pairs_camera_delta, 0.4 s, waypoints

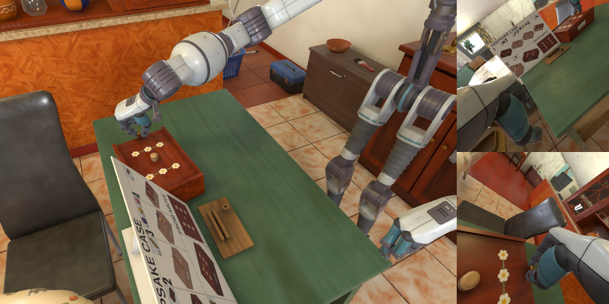R -300 -66 958, -2 53 85, -100 -8 2, 3, tips 22 41 153, 24 71 155, 9 56 79. L 386 217 643, 0 74 67, 96 -18 21, 33, tips 21 -21 153, 22 -95 154, 9 -54 93. Base. Camera 695, 0 -74 -67

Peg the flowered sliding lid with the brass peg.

R: position x=+0 y=+8 z=+8 rotation rx=+0.3 ry=-0.4 rz=+0.5 grip=-3 thumb thumb_x=+3 thumb_y=+14 thumb_z=-4 index index_x=+2 index_y=-13 index_z=-4 middle middle_x=+0 middle_y=+0 middle_z=+0 | L: rotation rx=+0.0 ry=+0.1 rz=+0.1 grip=-1 thumb thumb_x=+0 thumb_y=+1 thumb_z=+1 index index_x=+0 index_y=+1 index_z=+0 middle middle_x=+0 middle_y=+0 middle_z=+0 | base forward=+0 left=+0 turn_left=+0.0
